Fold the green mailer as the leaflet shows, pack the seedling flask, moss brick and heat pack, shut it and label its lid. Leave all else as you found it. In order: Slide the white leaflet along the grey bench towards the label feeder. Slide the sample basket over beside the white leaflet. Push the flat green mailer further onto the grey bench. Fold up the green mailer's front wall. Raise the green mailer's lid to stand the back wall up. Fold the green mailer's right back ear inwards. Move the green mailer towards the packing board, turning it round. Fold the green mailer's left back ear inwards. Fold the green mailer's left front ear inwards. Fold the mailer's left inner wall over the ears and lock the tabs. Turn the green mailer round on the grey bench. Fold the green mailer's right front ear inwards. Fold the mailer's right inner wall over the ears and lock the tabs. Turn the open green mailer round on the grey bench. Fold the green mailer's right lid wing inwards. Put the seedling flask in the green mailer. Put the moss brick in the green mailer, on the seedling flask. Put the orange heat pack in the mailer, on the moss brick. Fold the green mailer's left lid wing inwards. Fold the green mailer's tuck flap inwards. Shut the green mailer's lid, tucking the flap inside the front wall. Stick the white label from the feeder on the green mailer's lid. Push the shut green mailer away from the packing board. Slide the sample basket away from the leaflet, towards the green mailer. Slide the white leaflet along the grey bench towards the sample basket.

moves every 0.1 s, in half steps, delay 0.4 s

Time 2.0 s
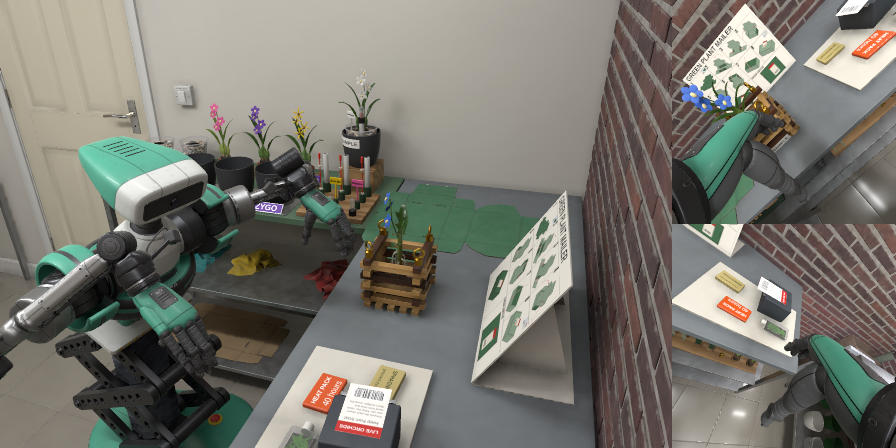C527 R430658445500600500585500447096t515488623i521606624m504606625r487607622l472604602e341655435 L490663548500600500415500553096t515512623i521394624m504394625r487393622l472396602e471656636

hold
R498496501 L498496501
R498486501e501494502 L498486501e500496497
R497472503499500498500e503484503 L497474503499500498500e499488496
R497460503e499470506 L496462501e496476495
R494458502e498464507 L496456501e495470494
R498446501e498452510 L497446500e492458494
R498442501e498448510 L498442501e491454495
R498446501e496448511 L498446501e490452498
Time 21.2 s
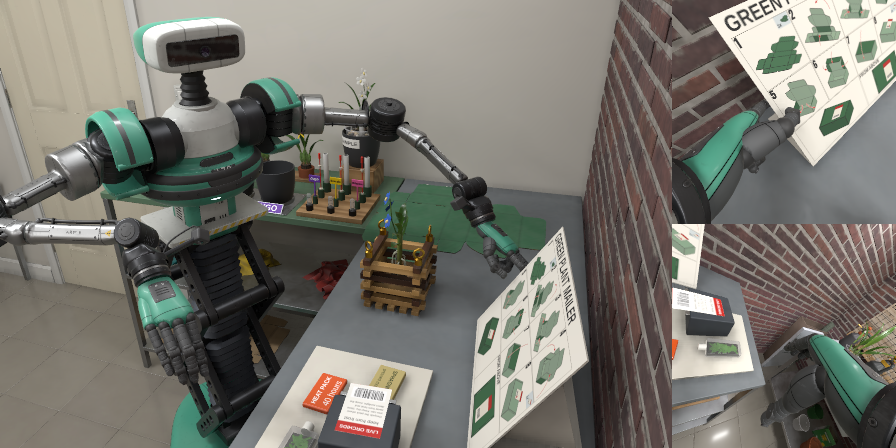C527 R436648429511598482551479417096t515488623i521606624m504606625r487607622l472604602e335606478 L587674518480594472419500559053t561419584i527357597m504346602r491465565l484469575e534606615

Le498462481
L501498502e499466477
Le498468478
L501498502e498468476
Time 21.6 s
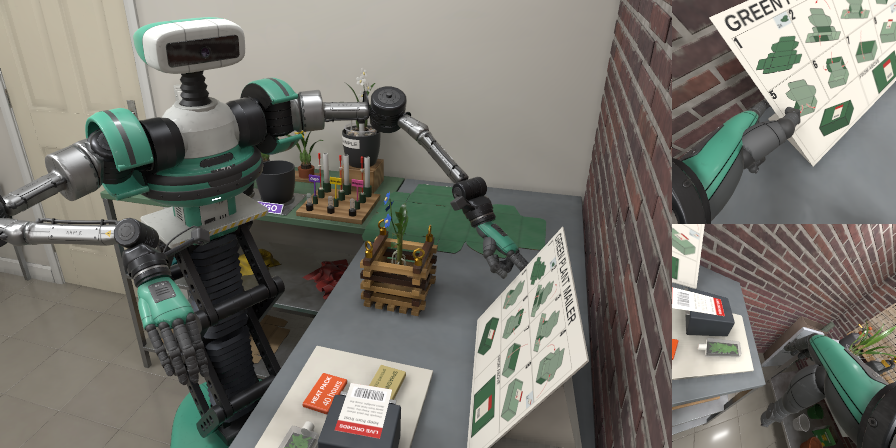C527 R436649429511598482551479417096t515488623i521606624m504606625r487607622l472604602e335606478 L587674518480594472419500559053t561419584i527357597m504346602r491465565l484469575e534598612

Re500502500 Le497472477
hold
hold
hold
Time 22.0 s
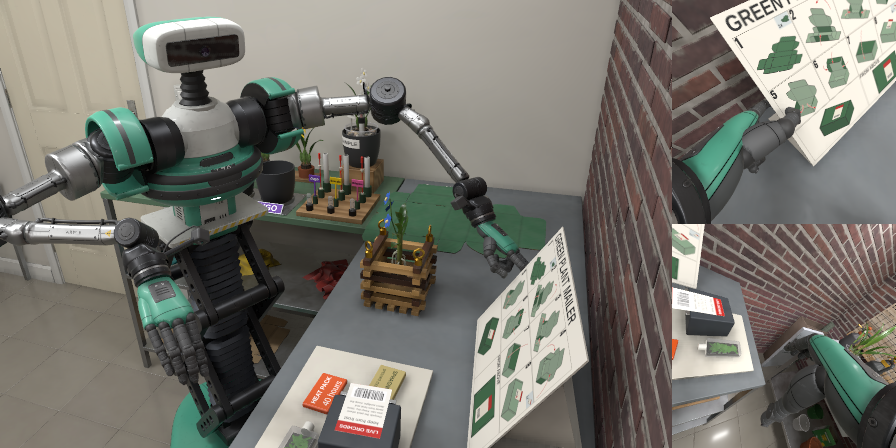C527 R436648429511598482551479417096t515488623i521606624m504606625r487607622l472604602e335606478 L587674518480594472419500559053t561420584i527357597m504346602r491465565l484469575e534591608

hold
L493502469501502502500
L488502438501506502500e499526457
L481502417501508502500e498538447
L483502419502508499500t499500500i501500500e495540450
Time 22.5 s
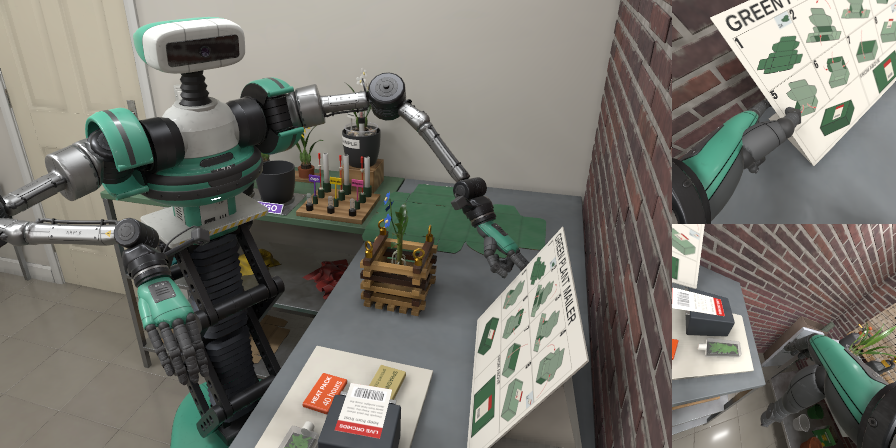C527 R436648429511598482551479417096t515488623i521606624m504606625r487607622l472604602e335606478 L587674518480594472419500559053t561420584i527357597m504346602r491465565l484469575e533588605

L481500420500508497500i502500500e493538447
L480498421499506498500t500500501e487532443
L480498421500506500500
L481500420500506500500
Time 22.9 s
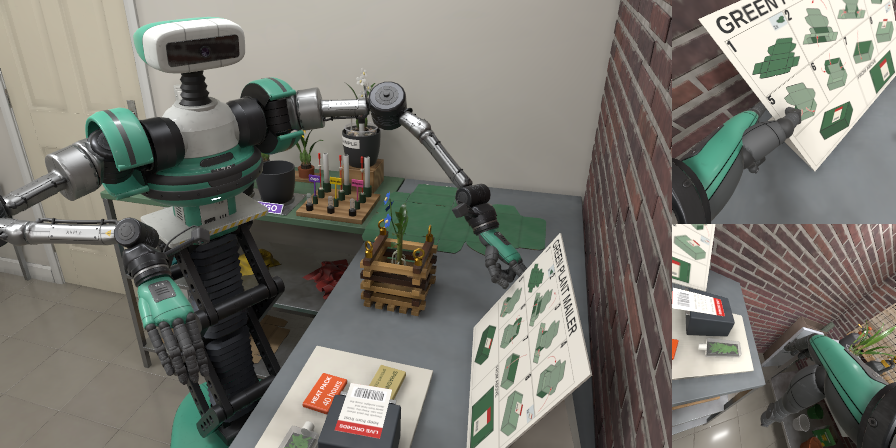C527 R436648429511598482551479417096t515488623i521606624m504606625r487607622l472604602e335606478 L585674506478594474421499562053t561419584i526357597m504346602r491465565l484469575e533592598

L481500420499506498500i499500500
L482500421499506498500t501500498i498500499
L484500430499506498500t501500497i497500499
L484500443500506500500t501500497
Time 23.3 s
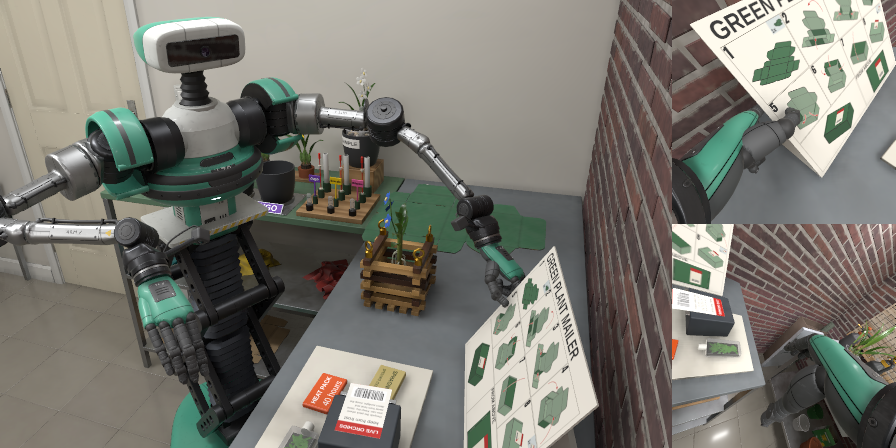C527 R436648429511598482551479417096t515488623i521606624m504606625r487607622l472604602e335606478 L581674490477594475424499565053t560420585i528357597m504346602r491465565l484469575e531599587

L491500466t501499498
Lt500500501i501500502
Lt499500502i502501503
Li504502503
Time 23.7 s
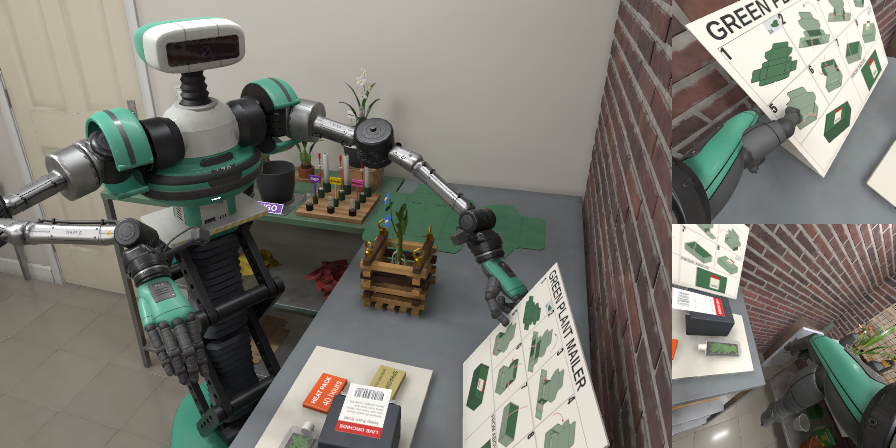C527 R436648429511598482551479417096t515488623i521606624m504606625r487607622l472604602e335606478 L577674476476594475427499569053t561420583i525357596m504346602r491465565l484469575e523607571

Li502501501
Lt499499497i500499499
Rt500502501i500498501m500497500r500497500l500498501 L503498503t500500497
Rt500508501i500492501m500492500r500492500l500494503 L506492523502500496500t500500497
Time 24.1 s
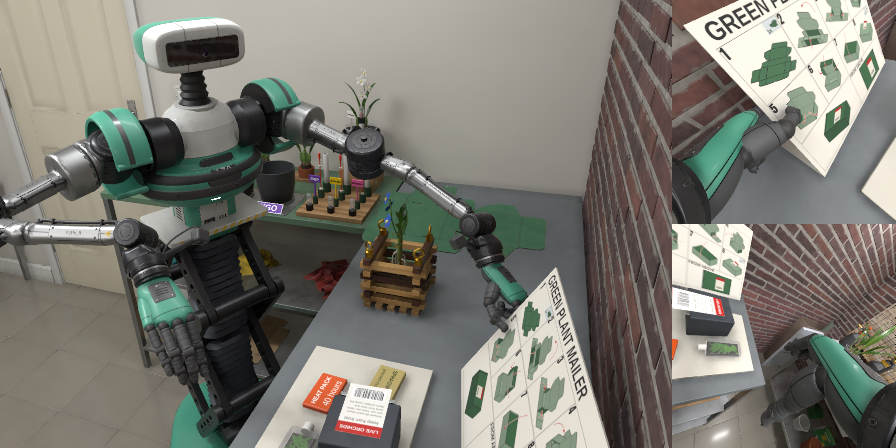C527 R436648429511598482551479417096t515488623i521606624m504606625r487607622l472604602e335606478 L576674473476594476428499570053t562420583i526357598m504346602r491465565l484469575e517611564

Rt500511501i500489501m500488500r500488500l500492504 L510486546503498495500t501500500i500499499
Rt500512500i500487500m500488500r500488500 L504476561505498491500t500500503i500499498
Rt500512500i500489500m500488500r500488500l500495502 L484458557509498485500
Rt500513500i500489500m500488500r500488500l501493503 L466442551514498479500t498500503i500499498e525392559
